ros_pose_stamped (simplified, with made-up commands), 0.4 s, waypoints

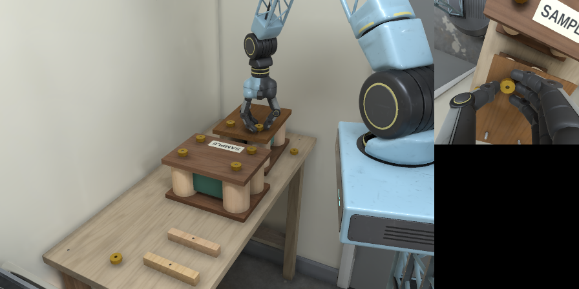R 413 -454 181, -1 1 -100, 100 8 -1, 29, tips 0 -25 177, 30 16 177, 0 28 179, -30 17 177. Base. Camera 245 782 754, 23 -86 -47, -97 -24 -3
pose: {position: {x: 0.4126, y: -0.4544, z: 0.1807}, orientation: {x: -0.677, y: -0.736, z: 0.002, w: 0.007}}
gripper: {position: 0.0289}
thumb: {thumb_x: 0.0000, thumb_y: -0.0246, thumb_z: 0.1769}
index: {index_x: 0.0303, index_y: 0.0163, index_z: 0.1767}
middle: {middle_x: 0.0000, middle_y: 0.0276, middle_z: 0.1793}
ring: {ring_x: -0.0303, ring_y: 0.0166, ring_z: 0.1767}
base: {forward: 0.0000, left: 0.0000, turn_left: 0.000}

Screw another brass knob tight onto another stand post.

pose: {position: {x: 0.4141, y: -0.4529, z: 0.1816}, orientation: {x: -0.938, y: -0.348, z: 0.002, w: 0.008}}
gripper: {position: 0.0139}
thumb: {thumb_x: 0.0000, thumb_y: -0.0207, thumb_z: 0.1749}
index: {index_x: 0.0303, index_y: 0.0164, index_z: 0.1767}
middle: {middle_x: 0.0000, middle_y: 0.0256, middle_z: 0.1783}
ring: {ring_x: -0.0303, ring_y: 0.0167, ring_z: 0.1766}
base: {forward: 0.0002, left: 0.0000, turn_left: 0.000}
